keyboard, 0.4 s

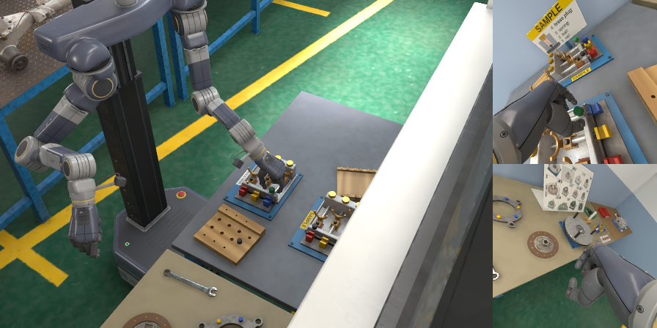R -425 1137 806, 0 100 0, 9 0 -100, 10, tips 18 29 106, 18 65 108, 6 43 74, -10 40 66, -21 39 59. L 67 1288 1155, -1 100 0, -92 0 38, 21, tips 15 -22 124, 15 -72 125, 7 -44 74, -10 -40 66, -22 -39 60. Base. Camera 1358, -1 71 70, 100 2 0

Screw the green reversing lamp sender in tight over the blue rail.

L> d1 q47
